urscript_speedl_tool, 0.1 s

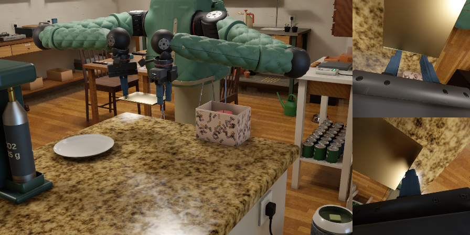R -208 408 1532, 6 100 -4, -98 6 -18, 0. L -54 407 1429, -2 100 1, 56 0 83, 40. Camera 533, -1 32 95, 100 3 0

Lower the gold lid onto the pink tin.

speedl(in_tool([0.117, -0.156, -0.037, 0.06, 0.07, 0.09]), a=5) # right
rq_move(255) # right
speedl(in_tool([-0.185, 0.028, -0.072, 0.00, 0.00, 0.00]), a=5) # left
rq_move(162) # left
